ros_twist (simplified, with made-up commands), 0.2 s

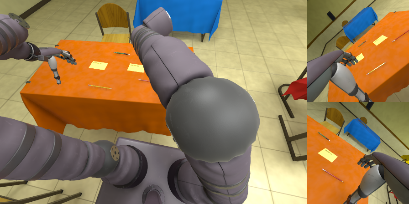R 557 93 257, 0 0 -100, 100 0 0, 114, tips 15 -24 137, 21 109 141, 4 109 141, -13 110 136, -28 111 118. L 394 519 243, 0 0 -100, -100 0 0, 114, tips 15 24 137, 21 -109 141, 4 -109 141, -13 -110 136, -28 -111 118. Camera 38 15 696, 51 10 -86, 19 -98 0

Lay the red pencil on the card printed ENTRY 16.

right_twist: {linear: {x: 0.000, y: 0.000, z: 0.000}, angular: {x: 0.00, y: 0.00, z: 0.00}}
right_gripper: {position: 0.114}
right_thumb: {thumb_x: 0.000, thumb_y: 0.000, thumb_z: 0.000}
right_index: {index_x: 0.000, index_y: 0.000, index_z: 0.000}
right_middle: {middle_x: 0.000, middle_y: 0.000, middle_z: 0.000}
right_ring: {ring_x: 0.000, ring_y: 0.000, ring_z: 0.000}
right_little: {little_x: 0.000, little_y: 0.000, little_z: 0.000}
left_twist: {linear: {x: 0.000, y: 0.000, z: 0.000}, angular: {x: 0.00, y: 0.00, z: 0.00}}
left_gripper: {position: 0.114}
left_thumb: {thumb_x: 0.000, thumb_y: 0.000, thumb_z: 0.000}
left_index: {index_x: 0.000, index_y: 0.000, index_z: 0.000}
left_middle: {middle_x: 0.000, middle_y: 0.010, middle_z: 0.000}
left_ring: {ring_x: 0.000, ring_y: 0.000, ring_z: 0.000}
left_little: {little_x: 0.000, little_y: 0.000, little_z: 0.000}
